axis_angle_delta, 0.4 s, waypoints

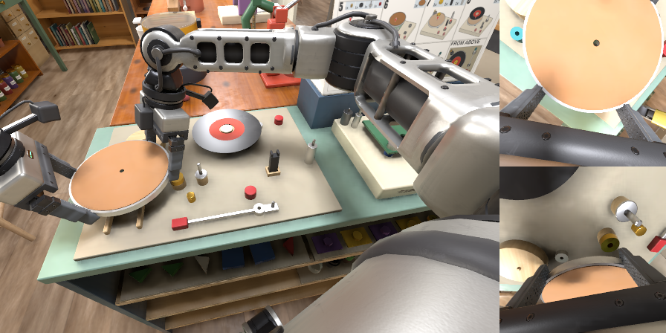R 483 -61 60, -3 33 -94, -100 -9 0, 107. L 468 90 60, 4 -32 -95, -99 -11 -1, 107. Base. Head -32 48. Camera 107 -42 397, 57 -36 -74, -53 -85 0

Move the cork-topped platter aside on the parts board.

right position: -4.8 3.0 -2.5; rotation: 0.39 -0.05 0.92 2.3; gripper: 10.6
left position: -5.3 2.0 -2.5; rotation: -0.65 0.27 0.71 1.6; gripper: 10.6
base: 0.0 0.0 0.0
head: 0.2 0.0
